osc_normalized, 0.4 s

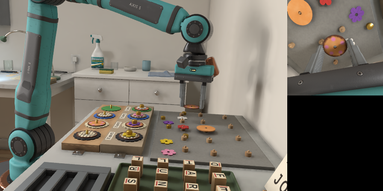R 694 1 67, 0 0 -100, -100 0 0, 49. Camera 847 -838 264, -34 92 -21, 93 36 3

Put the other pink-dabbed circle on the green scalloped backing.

[-0.575, -0.019, 0.008, 0.000, 0.000, 0.000, 0.17]
